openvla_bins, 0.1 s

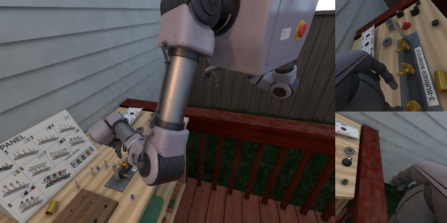R 266 -177 1106, 5 87 49, -63 -35 69, 96, tips 15 -12 123, 26 105 124, 5 106 125, -16 106 122, -40 102 103. L -217 194 820, 4 87 49, -1 49 -87, 16, tips 15 -25 124, 22 -68 125, 5 -43 72, -11 -41 63, -27 -38 56. Base. Camera 686, -4 -87 -49

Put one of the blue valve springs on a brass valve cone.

128 128 128 128 128 128 255 128 128 128 128 128 128 128 128 128 128 128 128 128 128 128 128 121 124 128 128 128 44 128 128 128 128 128 128 128 128 128 128 128 128 128 128 128 128 128 128
